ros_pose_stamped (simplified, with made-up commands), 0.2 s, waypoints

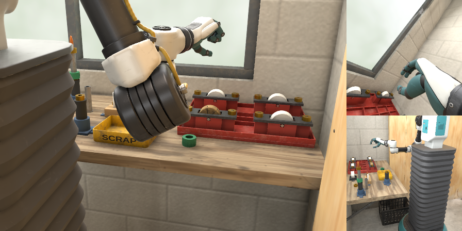R 450 -416 274, 67 -47 -58, 47 -33 82, 32, tips 15 23 124, 24 70 125, 6 70 125, -10 40 66, -22 39 60. Base. Camera -524 -437 406, 93 12 -34, 14 -99 1
pose: {position: {x: 0.4498, y: -0.4161, z: 0.2744}, orientation: {x: 0.788, y: 0.410, z: 0.213, w: 0.408}}
gripper: {position: 0.0316}
thumb: {thumb_x: 0.0151, thumb_y: 0.0234, thumb_z: 0.1240}
index: {index_x: 0.0235, index_y: 0.0699, index_z: 0.1250}
middle: {middle_x: 0.0061, middle_y: 0.0701, middle_z: 0.1251}
ring: {ring_x: -0.0100, ring_y: 0.0401, ring_z: 0.0664}
little: {little_x: -0.0215, little_y: 0.0391, little_z: 0.0602}
base: {forward: 0.0000, left: 0.0000, turn_left: 0.000}

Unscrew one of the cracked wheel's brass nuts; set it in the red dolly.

pose: {position: {x: 0.4490, y: -0.4162, z: 0.2747}, orientation: {x: 0.787, y: 0.410, z: 0.213, w: 0.408}}
gripper: {position: 0.0320}
thumb: {thumb_x: 0.0152, thumb_y: 0.0232, thumb_z: 0.1240}
index: {index_x: 0.0235, index_y: 0.0703, index_z: 0.1250}
middle: {middle_x: 0.0069, middle_y: 0.0703, middle_z: 0.1249}
ring: {ring_x: -0.0101, ring_y: 0.0402, ring_z: 0.0667}
little: {little_x: -0.0213, little_y: 0.0390, little_z: 0.0604}
base: {forward: 0.0154, left: 0.0003, turn_left: 0.002}
